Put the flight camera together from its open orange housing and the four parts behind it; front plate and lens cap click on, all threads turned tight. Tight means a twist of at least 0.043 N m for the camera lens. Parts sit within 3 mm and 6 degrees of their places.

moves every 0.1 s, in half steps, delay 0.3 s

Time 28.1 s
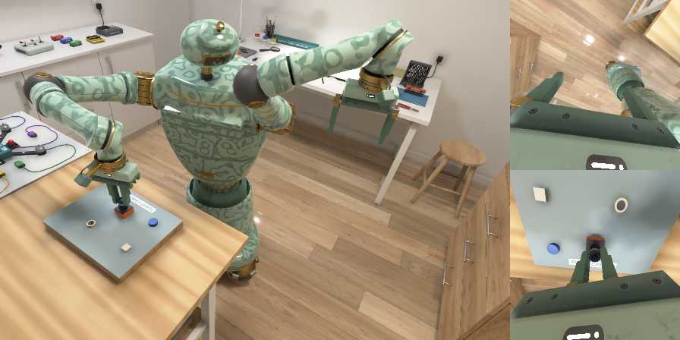C539 R422657398500600500402500520020e366600442 L570594406500600500403500525110e505571414

hold
R500506500500550500500
R500510500500600500500
R501510502502622499500
R501510502502624499500e496530495
R501510502500626497500e496532495
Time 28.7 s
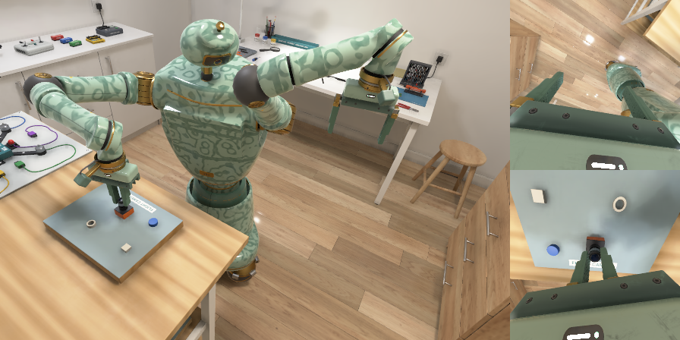C539 R422657398500600500405500532020e365600442 L570594406500600500403500525110e505571414

R501510502500626497500e496532495
R500510500500626497500e496532495
R500510500502626499500e498534494
R500510500502626499500
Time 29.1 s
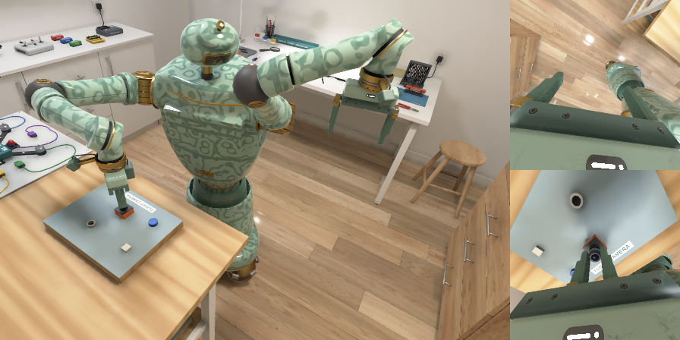C539 R422657398500600500465500594020e365604441 L570594406500600500403500525110e505571414

R500510500502626499500
R500510500502626499500
R500508500500626500500
R500510500500626500500
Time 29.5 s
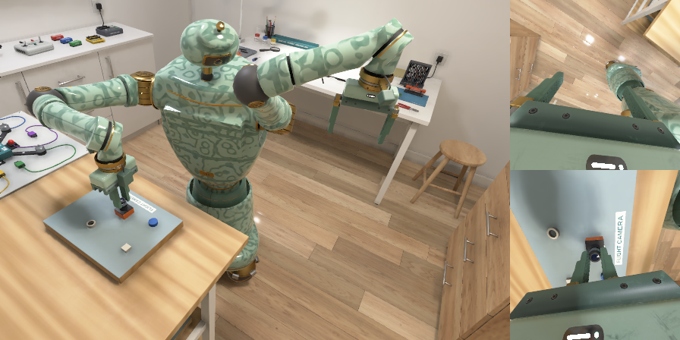C539 R422657397500600500551500586020e365610440 L570594406500600500403500525110e505571414

R500510500502626499500
R500510500502628499500e505540496
R498510501502626499500e506542495
R498510501502626499500e505532496
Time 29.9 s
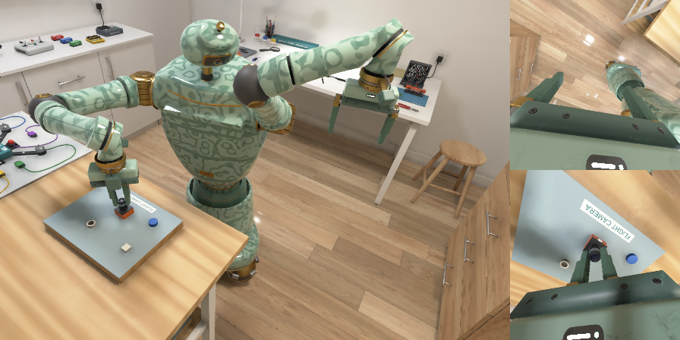C539 R422657397500600500599500514020e365614440 L570594406500600500403499525110e505571414

R498510501502626499500e502522499
R498510501502626499500e502512499
R498510501502626499500e498506501
R498510501502626499500e498502501
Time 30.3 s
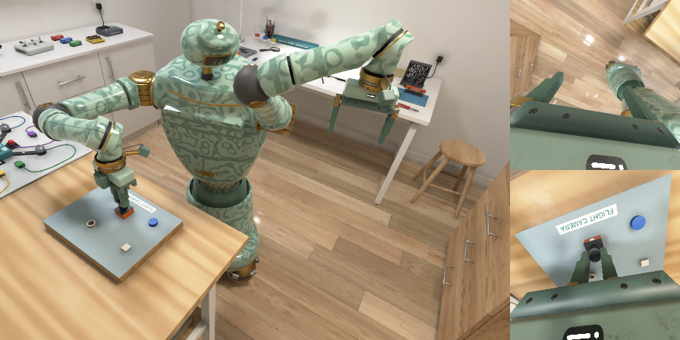C539 R422657397500600500573500431020e366620439 L570594406500600500403499525110e505571414

R498510501502628499500e498506501
R498510501502628499500e500512500
R498508501502618499500
R498504501500576500500
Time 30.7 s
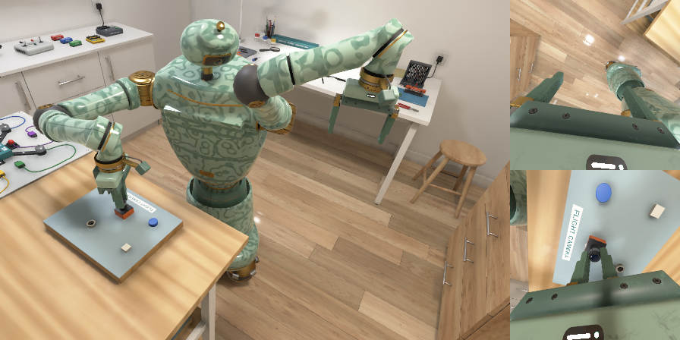C539 R422657397500600500492500400020e366621439 L570594406500600500403499525110e505571414

R498498501500530500510
hold
hold
R501498502
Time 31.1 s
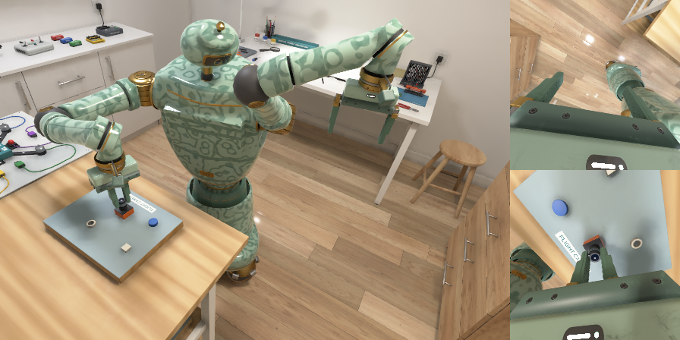C539 R422657397500600500425500434020e366623439 L570594406500600500403499525110e505571414

hold
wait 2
R500498500500452500500
R501498502498402501500
R500498503498376501500
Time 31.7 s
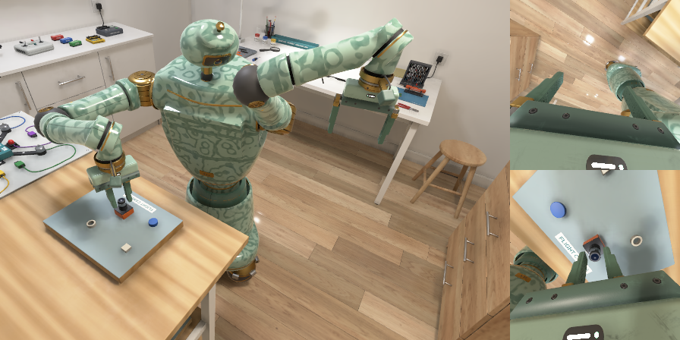C539 R422657398500600500423500436030e366623439 L570594406500600500403500525110e505571414

R500500503498376501500
R500500500501376502500
R500500500501376502500
R501498502498374501500
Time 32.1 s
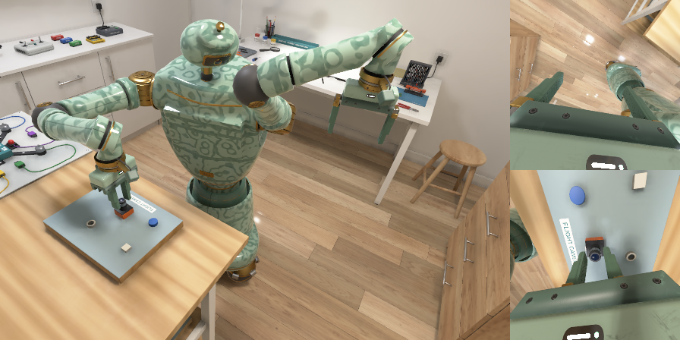C539 R422657398500600500469500405030e365619439 L570594406500600500403500525110e505571414

R501498502497374500500
R500498500500376500500
R500498500500376500500
R500498500498376501500
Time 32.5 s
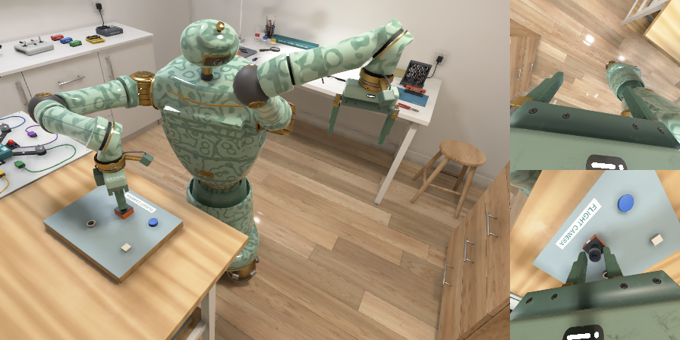C539 R422657398500600500555500417030e365612440 L570594406500600500403500525110e505571414

R498498501498374501500
R500500503498374501500
R501500502500376500500
R500498500500376500500
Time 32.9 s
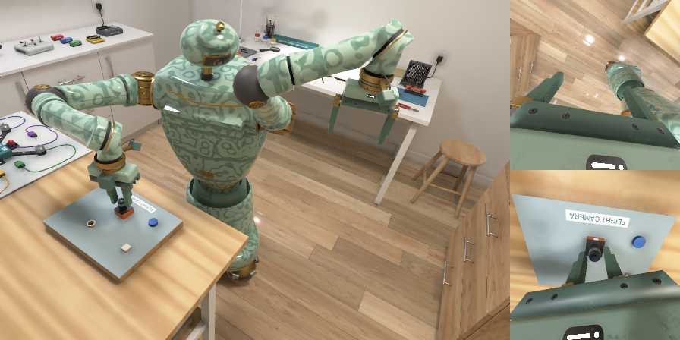C539 R422657397500600500600500491030e365607441 L570594406500600500403500525110e505571414

R500498500500376500500
R501498502498376501500
R501500502498376501500
R501498502500374500500
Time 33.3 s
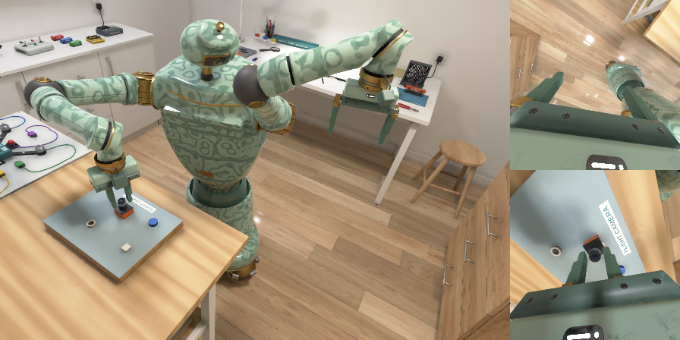C539 R422657397500600500569500572030e365602442 L570594406500600500403500525110e505571414

R500498500500374500500
R498498501498376501500
R498500501498376501500
R501500502498374501500
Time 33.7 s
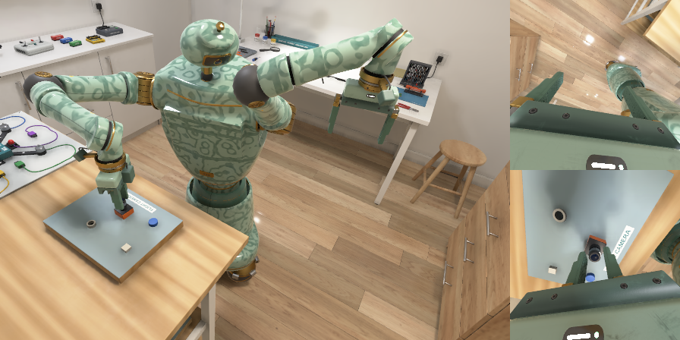C539 R422657397500600500487500599030e366599443 L570594406500600500403500525110e505571414

R501500502501382502500
R501498502501426502500
R500498500500470500500
hold
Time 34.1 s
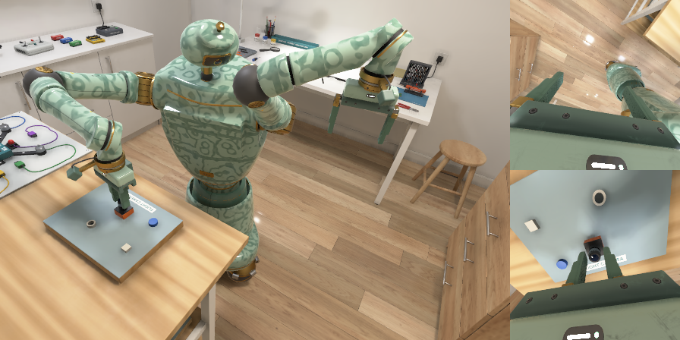C539 R422657397500600499414500551030e366596443 L570594406500600500403500525110e505571414

hold
R501498502500502500484
hold
hold
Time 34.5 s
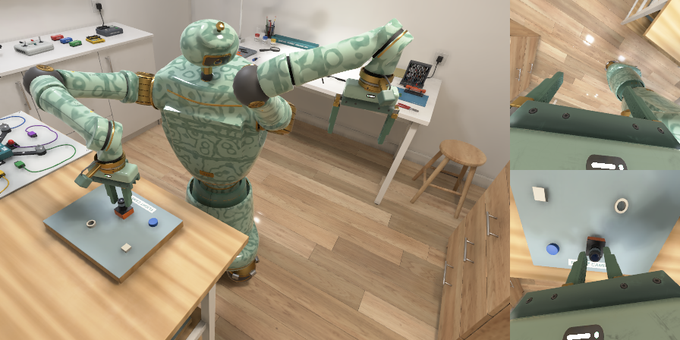C539 R422657397500600500402500520030e367595443 L570594406500600500403500525110e505571414

hold
R498500501500508500500
R498504501500550500493
R501510502500596500504
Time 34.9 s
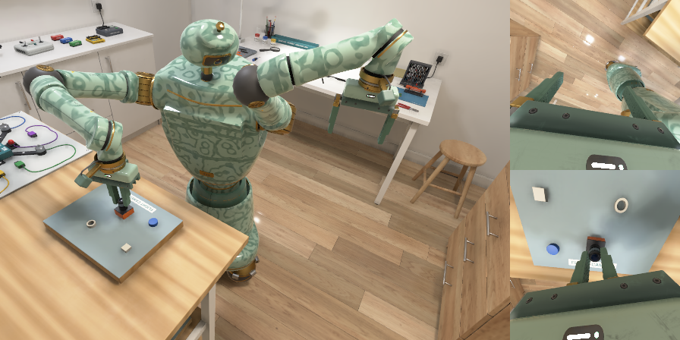C539 R422657397500600500402500520020e367595443 L570594406500600500403500525110e505571414

R501510502500620500500
R501510502502624499500e495528494
R500510500500626497500
R500510500500626497500
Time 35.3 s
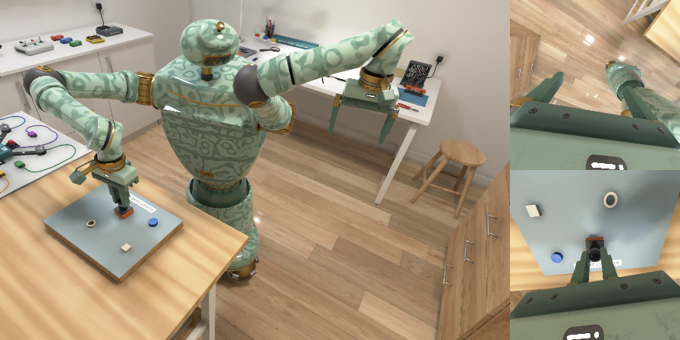C539 R422657397500600500414500552020e366596443 L570594406500600500403500525110e505571414

R500510500502626499500
R500510500502626499500
R500510500502626499500
R500510500500626500500
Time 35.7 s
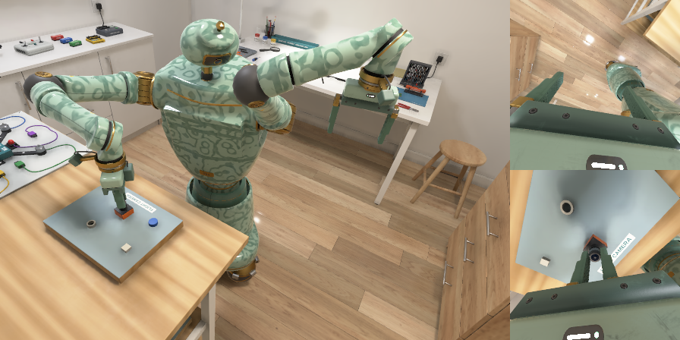C539 R422657397500600500487500599020e366600442 L570594406500600500403500525110e505571414

R500510500500626500500
R500510500500626500500
R498510501500626497500
R498510501500626497500
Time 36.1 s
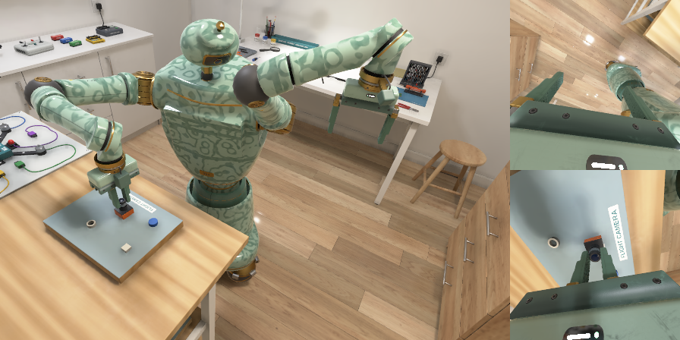C539 R422657397500600500569500572020e365603442 L570594406500600500403500525110e505571414

R498510501502626499500
R498510501502626499500
R498510501502626499500e500536494
R498510501502626499500e502538493
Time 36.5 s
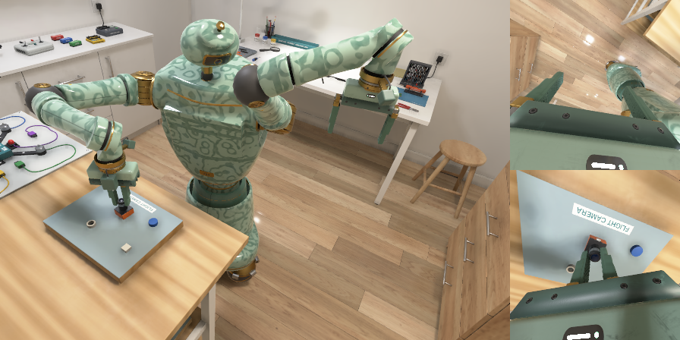C539 R422657397500600499600500491020e364607441 L570594406500600500403500525110e505571414

R498510501502626499500e503536495
R498510501502626499500e503536495
R498510501502626499500
R498510501502626499500
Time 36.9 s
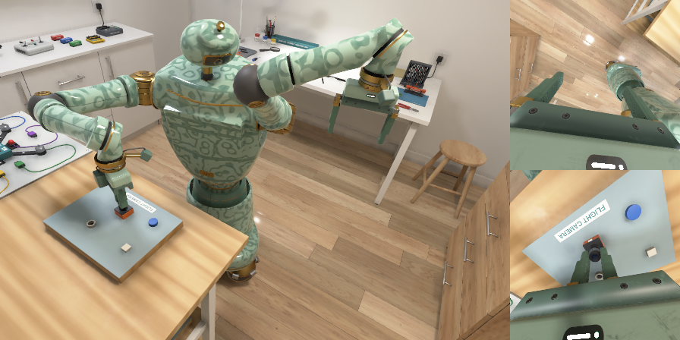C539 R422657397500600500555500417020e365613440 L570594406500600500403500525110e505571414

R498510501502626499500
R500510503502618499500
R500504503502576499500
R500500503501530502510
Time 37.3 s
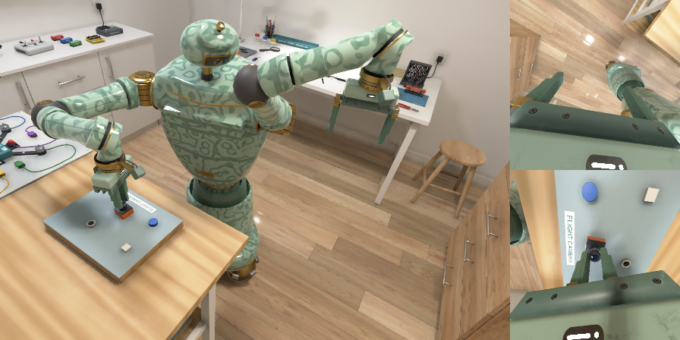C539 R422657397500600500469500405020e365619439 L570594406500600500403499525110e505571414

R500498503501506502500
hold
R500498500
hold
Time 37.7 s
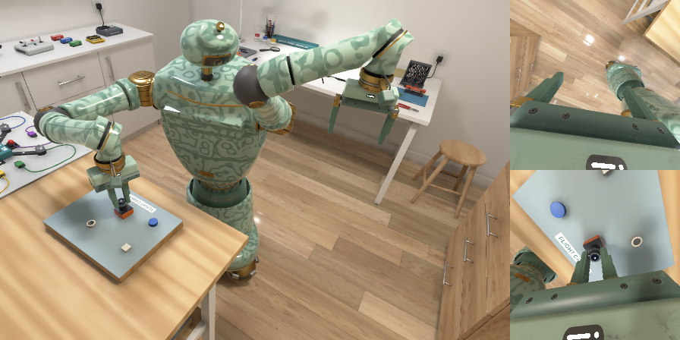C539 R422657397500600500424500435025e366622439 L570594406500600500403500525110e505571414

hold
hold
R501500502500450500500
R501500502500400500500
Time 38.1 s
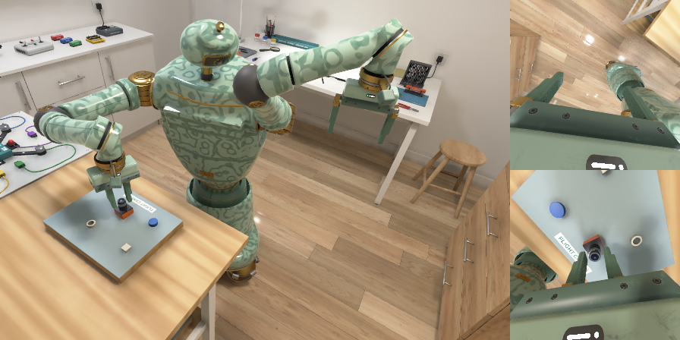C539 R422657397500600500423500436030e366622439 L570594406500600500403500525110e505571414

R498498501500378500500
R498498501498376501500
R500498500498376501500
R501500502500376500500
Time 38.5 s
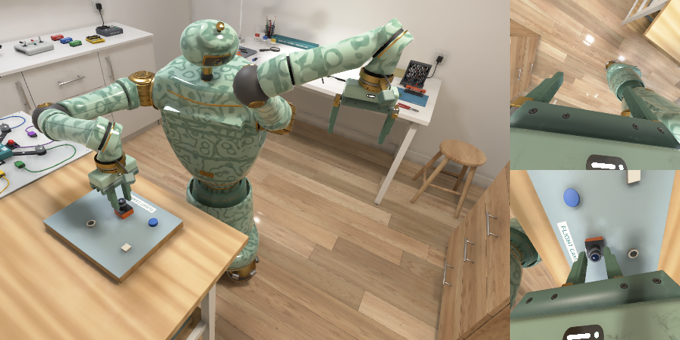C539 R422657397500600500459500409030e366620439 L570594406500600500403500525110e505571414

R501500502500376500500
R501500502498374501500
R500498500498374501500
R498498501500376500500
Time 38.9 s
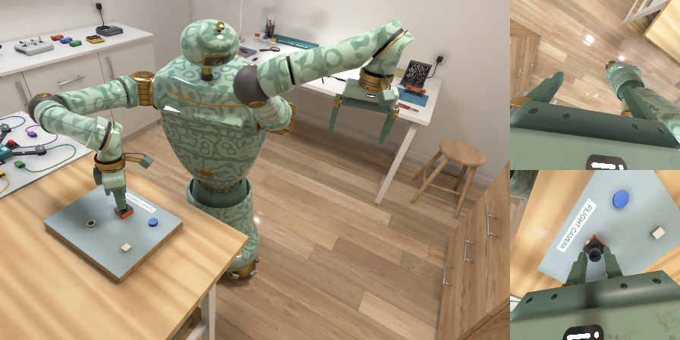C539 R422658397500600500545500411030e365613440 L570594406500600500403500525110e505571414

R498498501500376500500
R500498503498376501500
R501498502498376501500
R500498500500376500500
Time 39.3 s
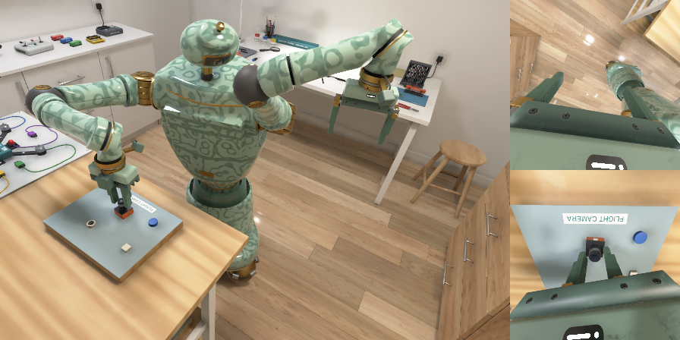C539 R422657397500600500598500480030e365608441 L570594406500600500403500525110e505571414

R500500500500374500500
R501500502498374501500
R501498502498376501500
R500498500500376500500
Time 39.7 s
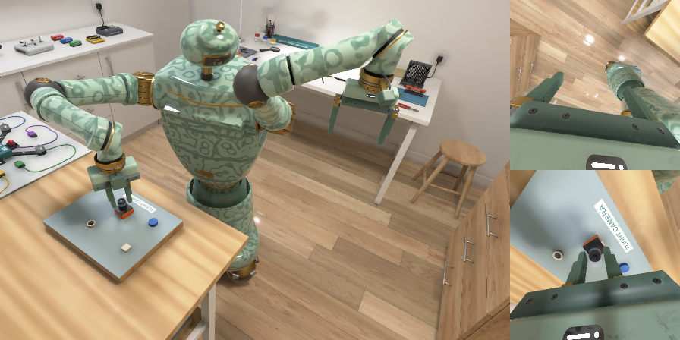C539 R422657397500600500577500564030e365603442 L570594406500600500403500525110e505571414

R498498501500374500500
R500498500498374501500
R501498502498376501500
R501500502500376500500
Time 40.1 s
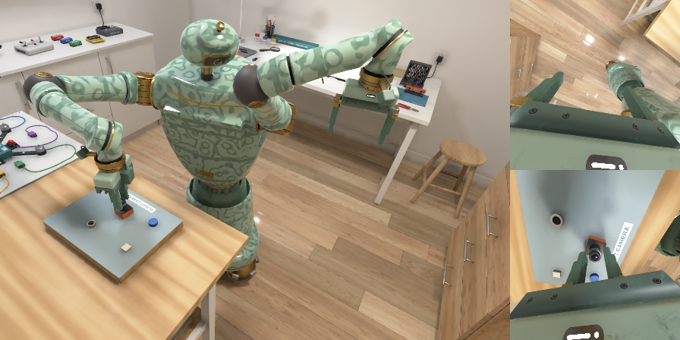C539 R422658397500600500498500600030e366599442 L570594406500600500403500525110e505571414

R501500502501374502500
R501500502500382503500
R500498500498426501500
R498498501500470500500
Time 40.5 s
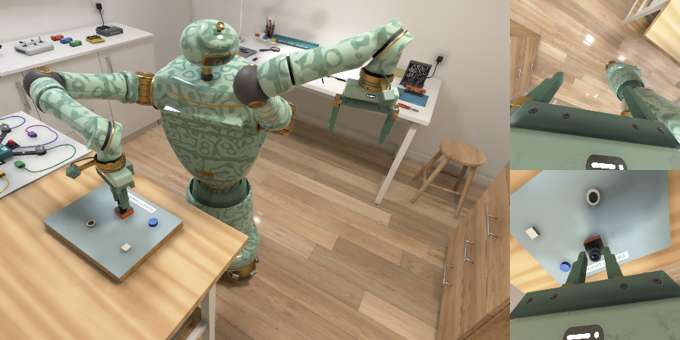C539 R422657397500600500421500561030e366596443 L570594406500600500403500525110e505571414

hold
hold
R501498502500502500484
hold
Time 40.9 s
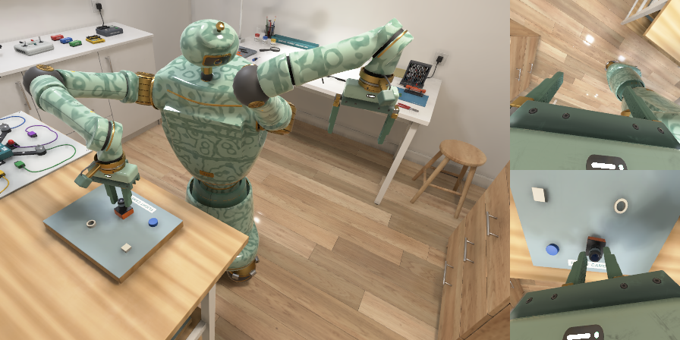C539 R422657397500600500402500520030e367595443 L570594406500600500403500525110e505571414

hold
hold
R500500500500508500500
R500506500500550500493
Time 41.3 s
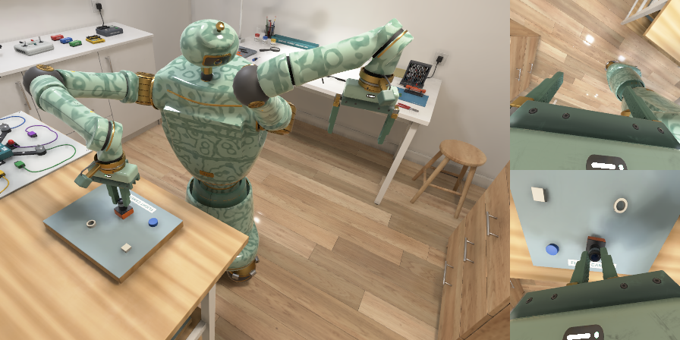C539 R422657398500600500402500520021e367595443 L570594406500600500403500525110e505571414

R501510502499596498504
R500510503499620498500e492526496
R498510501502624499500
R498510501503626497500
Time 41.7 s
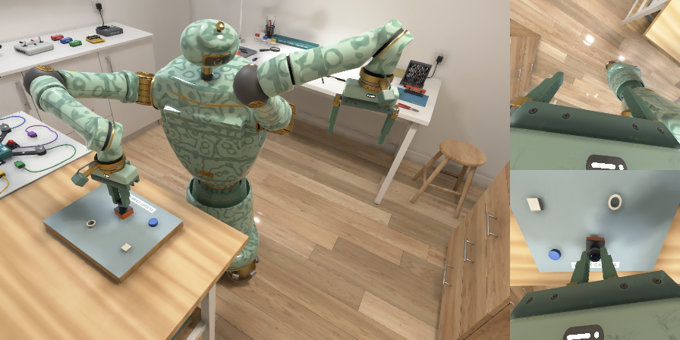C539 R422657397500600500409500542021e367595443 L570594406500600500403500525110e505571414

R500510503502626499500
R500510503500626500500
R500510503502626499500
R500510503500626497500
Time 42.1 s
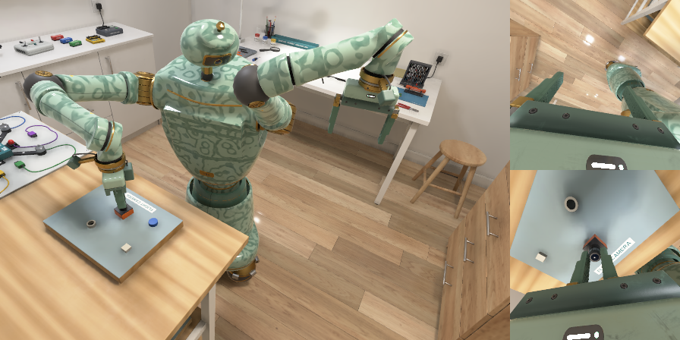C539 R422658397500600500475500597021e366599443 L570594406500600500403499525110e505571414

R500510503502626499500
R500510503502626499500
R500510503502626499500
R500510503502626499500
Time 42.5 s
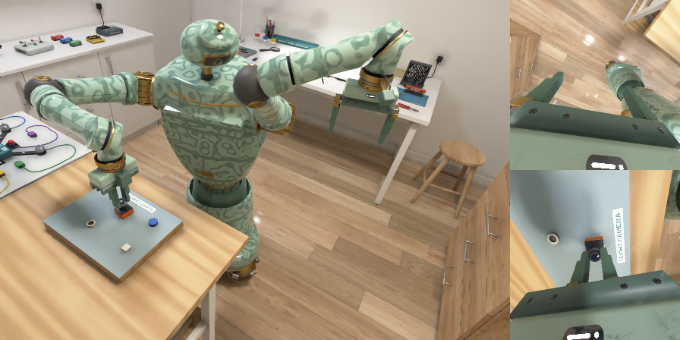C539 R422658397500600499560501580021e365602442 L570594406500600500403500525110e505571414

R500510503502626499500
R500510503502626499500e498540494
R500510503502626499500e499538496
R501510502503626497500
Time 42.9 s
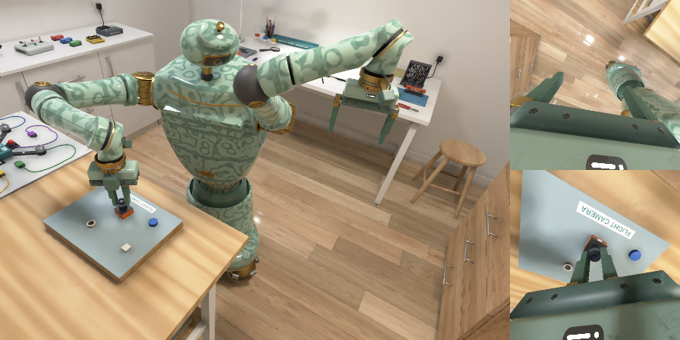C539 R422658397500600499600500503021e365606441 L570594406500600500403500525110e505571414

R501510502502626499500
R501510502502626499500
R500510500502626499500
R500510500500626497500
